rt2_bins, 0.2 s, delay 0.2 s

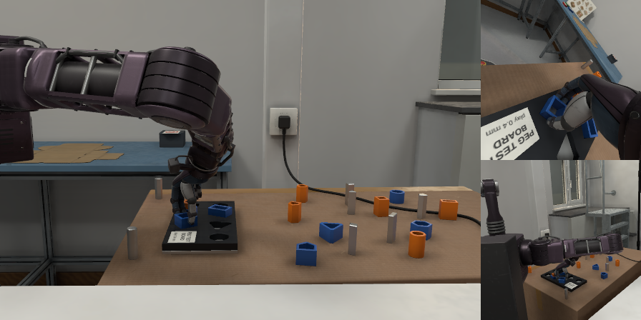R 361 -200 40, 0 0 -100, 18 98 0, 31, tips 13 13 105, 21 57 106, 5 57 105, -8 35 48, -18 35 43. Base. Camera -146 -898 321, 68 71 -19, 72 -69 1

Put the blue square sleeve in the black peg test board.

0 128 128 128 128 128 128 148 127 118 129 129 134 129 128 134 129 128 128 128 128 128 128 128 128 128
